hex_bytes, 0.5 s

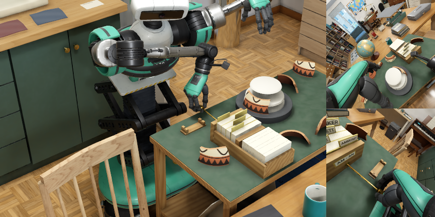R 126 1196 1719, 21 98 5, -69 18 -70, 11, tips 15 33 124, 23 59 125, 6 59 124, -10 43 56, -22 42 51. L 319 912 1848, 0 100 0, -46 0 89, 96, tips 15 12 123, 21 -106 124, 4 -106 125, -13 -107 122, -28 -104 102. Base. Camera 1235, -1 57 82, 100 2 0

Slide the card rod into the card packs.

9E887E8647F08397A8FFF800800800800800800800800800800800800800800800800800800800800800000800800800800800800800800800800800800800800800800800800
